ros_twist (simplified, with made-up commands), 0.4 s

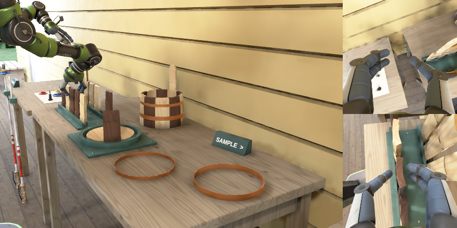R 493 -39 126, 20 54 -82, 96 -28 5, 32, tips 0 -25 145, 12 24 146, -12 24 146. L 672 273 330, 66 -28 -70, -56 -80 -21, 43, tips 0 31 146, 12 -30 147, -12 -30 147. Base. Camera -347 -1507 481, 69 67 -27, 70 -72 0

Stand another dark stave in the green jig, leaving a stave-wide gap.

right_twist: {linear: {x: -0.001, y: 0.000, z: 0.000}, angular: {x: 0.00, y: 0.00, z: 0.00}}
right_gripper: {position: 0.020}
right_thumb: {thumb_x: 0.000, thumb_y: 0.011, thumb_z: 0.000}
right_index: {index_x: 0.000, index_y: -0.012, index_z: 0.000}
right_middle: {middle_x: 0.000, middle_y: -0.011, middle_z: 0.000}
left_twist: {linear: {x: -0.001, y: 0.000, z: 0.001}, angular: {x: 0.00, y: 0.00, z: 0.00}}
left_gripper: {position: 0.044}
left_thumb: {thumb_x: 0.000, thumb_y: 0.000, thumb_z: 0.000}
left_index: {index_x: 0.000, index_y: 0.000, index_z: 0.000}
left_middle: {middle_x: 0.000, middle_y: 0.000, middle_z: 0.000}
cmd_vel: {linear: {x: 0.000, y: 0.000}, angular: {z: 0.000}}
